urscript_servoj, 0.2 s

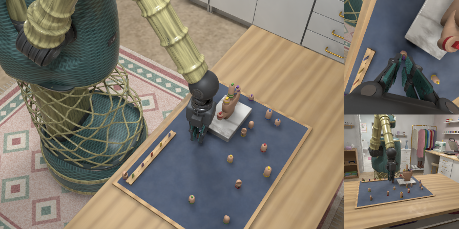R joints 152 -2 -2 117 2 -35 84, 654 -228 58, 0 -2 -100, 100 7 0, 13. Torso joints 468. Camera 912 -982 1168, -26 56 -79, 90 43 1
servoj([2.6536, -0.0321, -0.0268, 2.0375, 0.0387, -0.6156, 1.4621])
rq_move(225)
set_torso([0.468])

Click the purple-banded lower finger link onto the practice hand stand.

servoj([2.6505, -0.0312, -0.0271, 2.0380, 0.0390, -0.6119, 1.4611])
